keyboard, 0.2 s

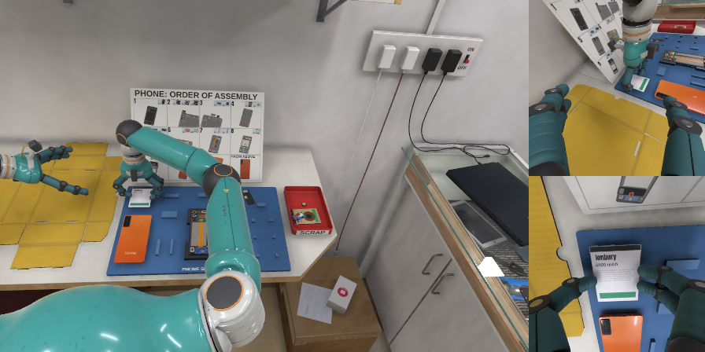R -292 826 812, 1 100 0, 99 -1 11, 52, tips 0 -35 134, 12 34 135, -12 34 135. L -443 695 758, 65 50 57, 56 18 -81, 126, tips 0 75 145, 12 -74 147, -12 -74 147. Base. Camera 849, 7 65 75, 99 -11 0

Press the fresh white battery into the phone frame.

R> r9 x15
